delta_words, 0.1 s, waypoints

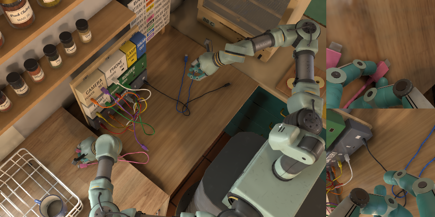R 143 1143 756, -63 76 16, 74 64 -19, 21, tips 0 28 102, 12 7 147, -12 6 147. L -312 1266 437, -61 77 19, -73 -64 24, 24, tips 0 -29 102, 14 -7 146, -14 -6 146. Base. Camera 1333, 2 89 45, 100 -2 0

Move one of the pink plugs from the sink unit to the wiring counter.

R away 2 ccw 2 close 1t500499498i500500500m500500500 L up 2 ccw 1 close 15t500500500i491500497m511500496 B500500500
